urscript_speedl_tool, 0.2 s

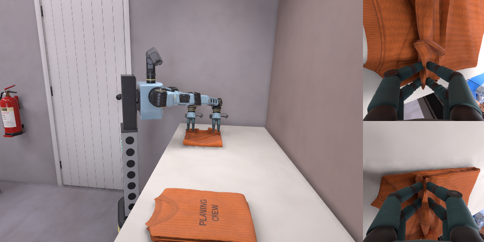R 270 495 1683, -5 90 -42, -8 -43 -90, 2, tips 19 -8 130, 19 11 131, -19 11 132, -19 -8 131. L 77 495 1696, -5 91 -42, -8 -42 -90, 2, tips 19 11 129, 19 -7 127, -19 -8 128, -19 10 129. Base. Camera 544, 0 24 97, 100 -1 0

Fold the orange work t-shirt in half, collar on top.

speedl(in_tool([0.000, 0.000, 0.000, 0.00, 0.00, 0.00]), a=5) # right
rq_move(255) # right
set_thumb([0.000, -0.128, 0.068]) # right
set_index([0.000, 0.165, 0.115]) # right
set_middle([0.000, 0.163, 0.115]) # right
set_ring([0.000, -0.172, 0.115]) # right
speedl(in_tool([0.000, 0.000, 0.000, 0.00, 0.00, 0.00]), a=5) # left
rq_move(255) # left
set_thumb([0.000, 0.100, 0.055]) # left
set_index([0.000, -0.143, 0.093]) # left
set_middle([0.000, -0.145, 0.095]) # left
set_ring([0.000, 0.145, 0.100]) # left
set_base([0.000, 0.000, 0.00])
